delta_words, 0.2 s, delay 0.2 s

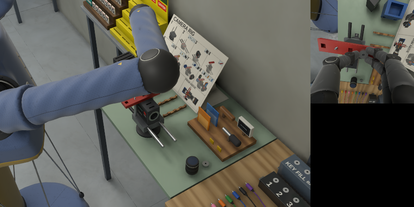R -27 1137 1256, 0 100 1, 78 0 62, 14, tips 0 -19 176, 15 18 178, -15 17 177. Base. Camera 1342, -1 70 71, 100 1 0

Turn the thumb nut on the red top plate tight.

R up 3 ccw 3 open 8t500496500i500505500m500505500 B500500500
